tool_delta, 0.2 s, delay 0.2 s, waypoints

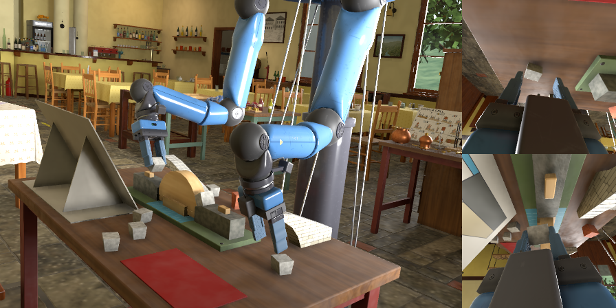R -198 301 1293, 28 88 -38, 68 9 73, 39. L 111 357 897, 29 95 15, -53 3 85, 64. Base. Camera 1227, 2 20 98, 100 -8 0

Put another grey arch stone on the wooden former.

R504516515499497511489 L496491507503496512500 B500500500
